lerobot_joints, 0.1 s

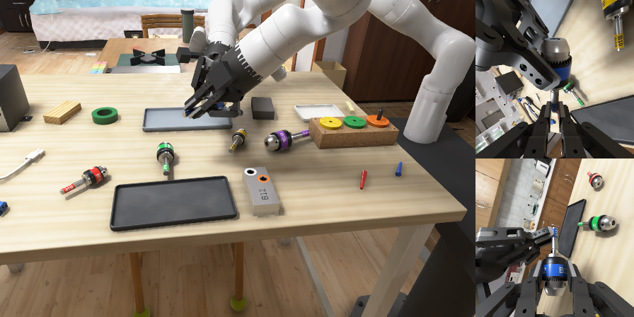R joints -9 62 -20 58 -59 69 44, 726 -49 120, 8 94 -33, 33 -33 -88, 35. L joints 11 42 -30 77 60 30 57, 754 19 133, 68 -21 -71, -53 53 -66, 11. Camera 708 609 413, -5 -83 -56, -100 3 5
{"right_j1.pos": -9.1, "right_j2.pos": 62.4, "right_j3.pos": -20.4, "right_j4.pos": 57.8, "right_j5.pos": -58.5, "right_j6.pos": 68.5, "right_j7.pos": 43.5, "right_grip.pos": 41, "left_j1.pos": 11.0, "left_j2.pos": 42.5, "left_j3.pos": -29.6, "left_j4.pos": 77.1, "left_j5.pos": 60.0, "left_j6.pos": 29.6, "left_j7.pos": 56.9, "left_grip.pos": 13}

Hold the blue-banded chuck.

{"right_j1.pos": -8.7, "right_j2.pos": 62.3, "right_j3.pos": -20.6, "right_j4.pos": 57.6, "right_j5.pos": -58.9, "right_j6.pos": 68.0, "right_j7.pos": 43.4, "right_grip.pos": 1, "left_j1.pos": 10.7, "left_j2.pos": 42.7, "left_j3.pos": -31.4, "left_j4.pos": 77.3, "left_j5.pos": 58.9, "left_j6.pos": 29.3, "left_j7.pos": 58.5, "left_grip.pos": 0}
